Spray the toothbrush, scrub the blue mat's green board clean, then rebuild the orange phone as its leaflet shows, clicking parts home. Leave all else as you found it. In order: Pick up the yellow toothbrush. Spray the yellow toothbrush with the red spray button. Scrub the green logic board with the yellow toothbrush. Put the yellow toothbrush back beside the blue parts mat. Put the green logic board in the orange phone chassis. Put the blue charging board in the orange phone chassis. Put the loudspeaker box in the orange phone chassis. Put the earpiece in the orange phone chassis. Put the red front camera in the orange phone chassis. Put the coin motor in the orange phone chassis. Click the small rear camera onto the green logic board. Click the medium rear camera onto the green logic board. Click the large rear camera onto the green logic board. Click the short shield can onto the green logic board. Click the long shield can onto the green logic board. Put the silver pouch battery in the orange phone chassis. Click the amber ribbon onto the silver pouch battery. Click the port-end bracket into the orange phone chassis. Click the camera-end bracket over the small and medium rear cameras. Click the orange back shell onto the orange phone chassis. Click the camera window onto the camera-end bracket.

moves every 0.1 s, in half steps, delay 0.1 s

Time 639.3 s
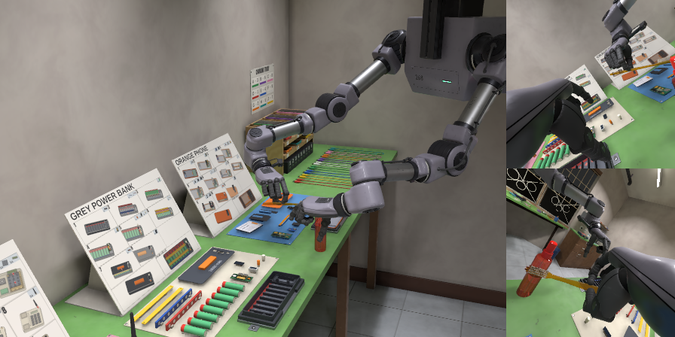C517 R520655640520590460529456415000t515535609i521554610m505545562r488543556l472540551e568590707 L535653593461588528580547464056t515504624i525408626m505457575r489460566l473462560e638610612

R514502492502514479500 L516488517536492506500t500489493i499510487
R511498491501514478500 L515488519537492505500t500489489i499509488
R513500490501512478500 L517488519537492505500t500490486i499509493
R513498490499512478500 L517490519537492505500t500490490i499509497
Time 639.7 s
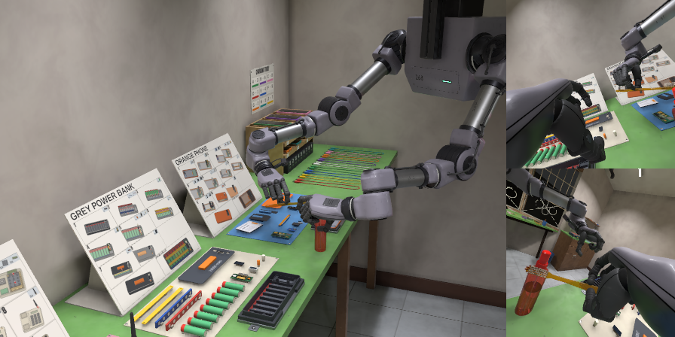C517 R523654638530586459513454412000t515535609i521554610m505545562r488543556l472540551e570593708 L538650598456576547580557483034t515489616i524423611m505457575r489460566l473462560e644613611

R514498492499512478500 L517490519536492508500t500490495i499505499
R512500492501512478500 L518490521536492508500t500490499i500505500
R511498491501512478500 L518490521537492505500t500495500i500505500
R512498492502512479500 L515490519537492505500
